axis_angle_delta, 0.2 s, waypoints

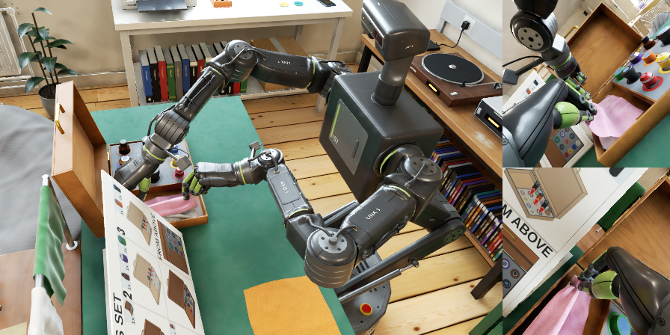R 671 22 854, 8 7 -99, 96 27 9, 0, tips 14 41 125, 25 49 125, 5 48 126, -10 43 56, -22 42 51. L 532 22 862, 58 0 -81, -78 26 -56, 0, tips 15 -45 125, 26 -50 126, 6 -52 128, -10 -42 56, -22 -42 51. Base. Camera 649 715 1635, -27 -67 -69, -95 30 8

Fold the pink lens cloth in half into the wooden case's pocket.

right position: 0.0 0.8 -0.4; rotation: 0.87 -0.15 -0.47 0.2; thumb: 0.2 1.8 -0.6; index: -0.3 -0.8 -0.3; middle: 0.0 -0.7 -0.4; ring: 0.0 0.0 0.0; little: 0.0 0.0 0.0
left position: 0.0 0.8 -0.6; rotation: 0.68 0.68 -0.27 0.1; thumb: 0.2 -1.7 -0.6; index: -0.5 1.0 -0.3; middle: 0.0 1.1 -0.6; ring: 0.0 0.0 0.0; little: 0.0 0.0 0.0
base: 0.0 0.0 0.0
